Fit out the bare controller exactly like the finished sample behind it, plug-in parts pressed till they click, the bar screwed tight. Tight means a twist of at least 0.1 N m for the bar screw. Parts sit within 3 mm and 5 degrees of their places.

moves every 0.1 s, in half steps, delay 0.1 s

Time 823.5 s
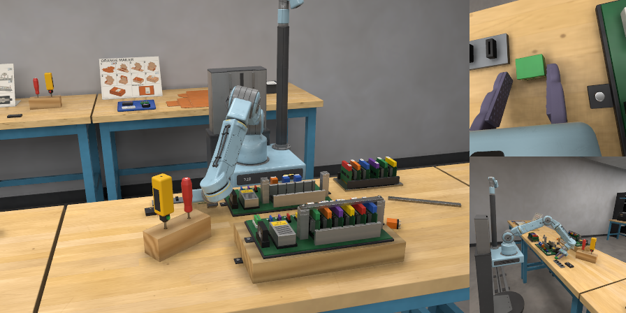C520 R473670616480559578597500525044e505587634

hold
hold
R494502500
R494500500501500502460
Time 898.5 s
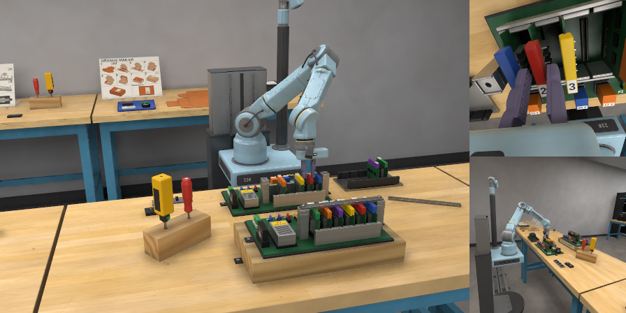C520 R558651618504598481402500478020e582562694

R499476504
R512474509500494500500
R535470515500480500500
R560468521500466500540
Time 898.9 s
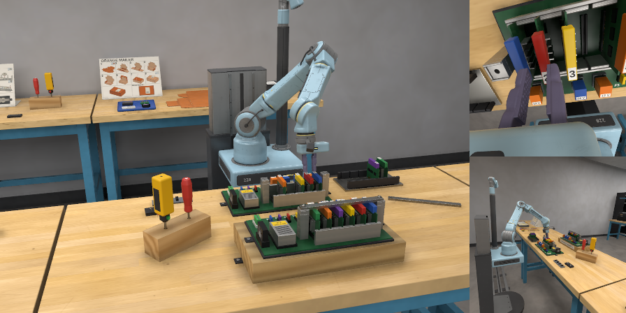C520 R560645619505598481403500474020e580559697

R578468530500456500540
R590474532500450500540
R593484535500446500540
R595492535500444500531
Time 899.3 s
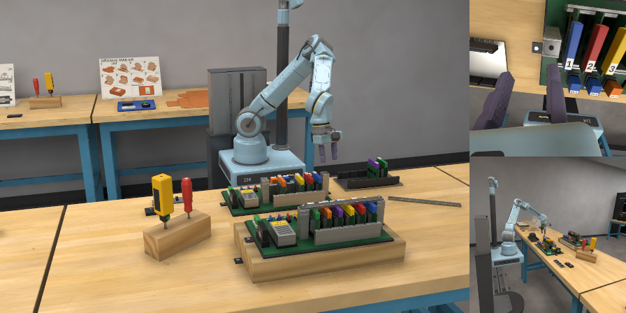C520 R575639625511598483415500448041e578554706

R595498537500444500500
R595500537500446500500
R597500536502446499500
R595500537502444499500e513508506
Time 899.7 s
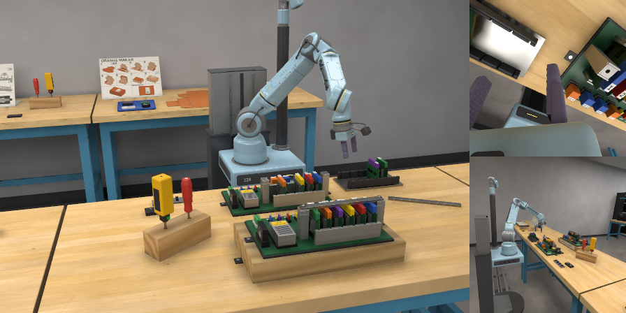C520 R598638634517598489448500414072e577552711

R593502535500446500500
R594506537500446500500
R593508535499446498500
R585510532501450497500
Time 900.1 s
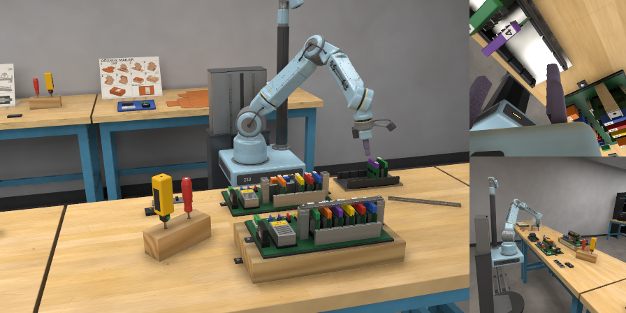C520 R619639642520598497488500401072e580554712

R574512529502458499500
R554514521500468500500
R539512516499476498500
R522506509500486500500
